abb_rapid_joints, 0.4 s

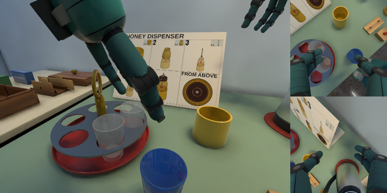R joints 97 68 -50 61 -88 92 -101, 647 -361 283, 25 20 -95, 46 -88 -6, 81, tips 0 -50 146, 12 49 147, -12 49 147. L joints 123 57 -98 135 -107 49 -42, 374 2 169, 23 -38 -90, -90 -44 -4, 81, tips 0 50 146, 12 -49 147, -12 -49 147. Torso joints 434. Base. Head -2 24. Camera 196 -3 244, 91 -3 -41, -3 -100 0
T_ROB_R: MoveAbsJ [96.5,68.3,-50.3,61.2,-88.3,91.7,-101.1], vmax, fine, tool0;
T_ROB_R: g_MoveTo 81.4;
T_ROB_R: Set_thumb [0.0,-49.7,145.6];
T_ROB_R: Set_index [11.5,48.6,146.6];
T_ROB_R: Set_middle [-11.5,48.9,146.7];
T_ROB_L: MoveAbsJ [122.8,56.9,-97.8,135.2,-106.9,49.5,-41.5], vmax, fine, tool0;
T_ROB_L: g_MoveTo 81.4;
T_ROB_L: Set_thumb [0.0,49.5,145.8];
T_ROB_L: Set_index [11.5,-49.1,146.9];
T_ROB_L: Set_middle [-11.5,-48.8,146.8];
Set_torso [433.5];
Set_base [0.0,0.0,0.0];
Set_head [-2.0,24.0];

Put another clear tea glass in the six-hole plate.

T_ROB_R: MoveAbsJ [90.0,73.1,-50.7,57.7,-91.1,84.1,-96.1], vmax, fine, tool0;
T_ROB_R: g_MoveTo 81.7;
T_ROB_R: Set_thumb [0.0,-50.2,145.5];
T_ROB_R: Set_index [11.5,49.2,146.5];
T_ROB_R: Set_middle [-11.5,49.3,146.7];
T_ROB_L: MoveAbsJ [119.1,50.5,-99.8,134.9,-107.0,44.8,-53.4], vmax, fine, tool0;
T_ROB_L: g_MoveTo 81.9;
T_ROB_L: Set_thumb [0.0,49.7,145.8];
T_ROB_L: Set_index [11.5,-49.5,146.9];
T_ROB_L: Set_middle [-11.5,-49.1,146.8];
Set_torso [435.2];
Set_base [0.0,0.1,0.0];
